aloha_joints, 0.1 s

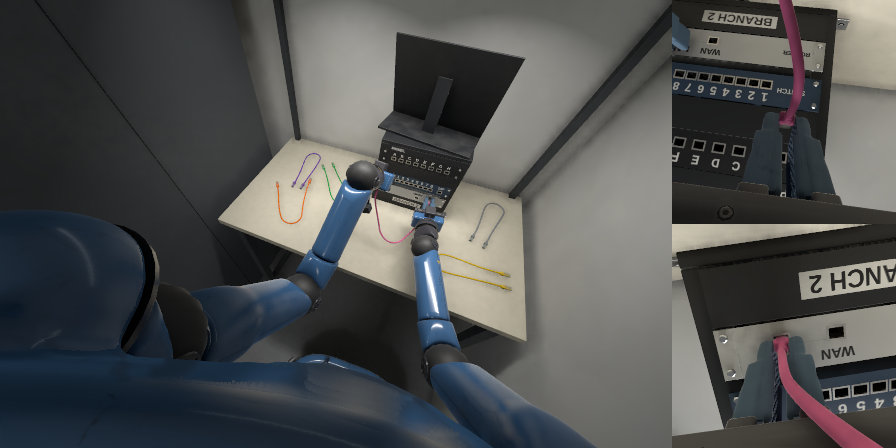R joints -13 17 75 -52 -16 50, 749 -118 87, 99 -1 -15, 0 100 -4, 11. L joints -15 25 105 -1 -79 1, 689 56 210, 75 -18 -63, 23 97 0, 11. Torso joints 665. Base. Camera 101 22 742, 56 19 -81, 32 -95 0
[-0.263, 0.442, 1.825, -0.021, -1.381, 0.023, 0.12, -0.219, 0.292, 1.301, -0.909, -0.288, 0.880, 0.12, 0.665, 0.000, 0.000, 0.000]

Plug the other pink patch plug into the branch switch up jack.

[-0.264, 0.441, 1.827, -0.022, -1.382, 0.023, 0.06, -0.219, 0.284, 1.324, -0.837, -0.304, 0.813, 0.28, 0.665, 0.000, 0.000, 0.000]
